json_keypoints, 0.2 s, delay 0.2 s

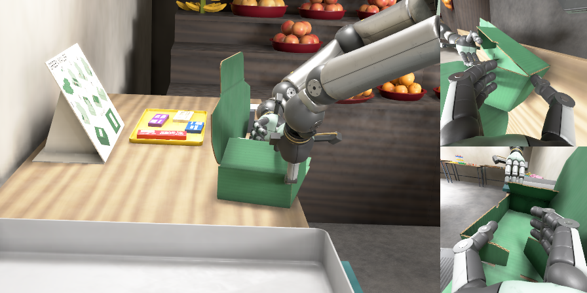R 521 -87 870, 1 99 -11, 98 1 20, 58, tips 0 -38 145, 23 38 147, 0 38 146, -23 39 147. L 516 127 885, 0 -75 -66, -1 66 -75, 62, tips 0 40 145, 23 -36 147, 0 -40 146, -23 -38 147. Base. Camera 712 1537 1309, -3 -96 -27, -100 2 4
{"right": {"points": [519.3, -206.2, 883.5, 482.7, -87.3, 862.5, 559.0, -86.6, 878.2], "thumb": [0.0, -38.1, 144.9], "index": [23.0, 37.6, 146.8], "middle": [0.0, 37.5, 146.4], "ring": [-23.0, 38.6, 146.9]}, "left": {"points": [516.3, 217.3, 963.7, 515.9, 153.9, 853.9, 516.4, 100.1, 915.4], "thumb": [0.0, 39.9, 144.9], "index": [23.0, -36.5, 146.7], "middle": [0.0, -39.5, 146.4], "ring": [-23.0, -38.2, 146.5]}, "base": [0.0, 0.0, 0.000]}

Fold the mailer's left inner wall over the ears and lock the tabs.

{"right": {"points": [517.0, -206.0, 874.8, 476.6, -87.0, 854.3, 560.2, -86.2, 871.2], "thumb": [0.0, -45.5, 144.9], "index": [23.0, 37.9, 146.8], "middle": [0.0, 37.8, 146.5], "ring": [-23.0, 35.6, 147.1]}, "left": {"points": [518.4, 159.9, 980.2, 516.9, 147.1, 854.0, 518.1, 72.3, 888.5], "thumb": [0.0, 39.8, 145.0], "index": [23.0, -41.1, 146.7], "middle": [0.0, -40.3, 146.6], "ring": [-23.0, -38.5, 146.6]}, "base": [0.0, -0.1, 0.000]}
